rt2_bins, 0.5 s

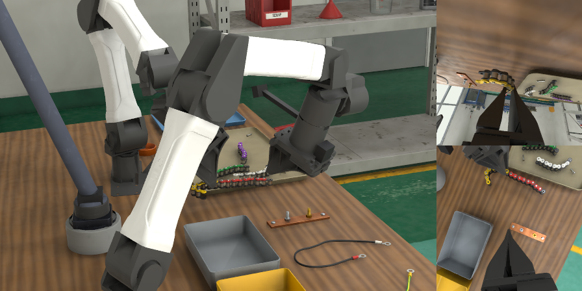R 329 1 918, -25 30 -92, 74 67 1, 0. L 229 126 847, 63 9 -77, -12 99 1, 11. Camera 98 -1217 1422, 10 93 -35, 99 -12 -3

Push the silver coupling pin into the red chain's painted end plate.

0 128 128 128 128 128 128 255 147 133 138 127 132 108 234
